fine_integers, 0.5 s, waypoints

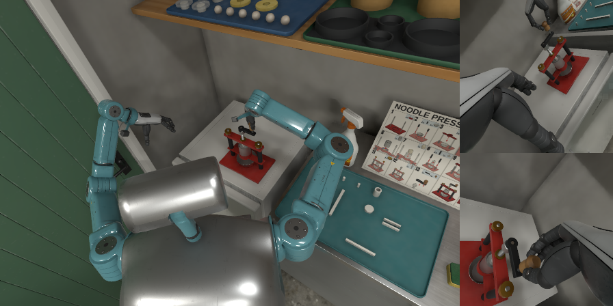R 578 -177 239, 1 1 -100, 100 8 2, 16, tips 15 30 124, 25 61 126, 6 61 125. L 552 198 271, 0 0 -100, -50 86 0, 96, tips 15 12 123, 21 -106 124, 4 -106 125. Base. Camera -199 -162 986, 65 8 -76, -5 -99 -15
57773,-17676,23892,21232,23115,298,1582,1536,3005,12377,2463,6106,12565,566,6068,12501,55175,19773,27110,8173,-30318,65,9600,1517,1197,12310,2120,-10566,12424,411,-10619,12530,0,0,0

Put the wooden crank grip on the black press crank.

57785,-17654,22856,21239,23117,275,113,1804,5488,11418,2129,4645,12064,540,4993,12016,55154,19801,27085,8173,-30318,65,9600,1516,1197,12310,2120,-10566,12424,411,-10619,12530,20,-5,-2
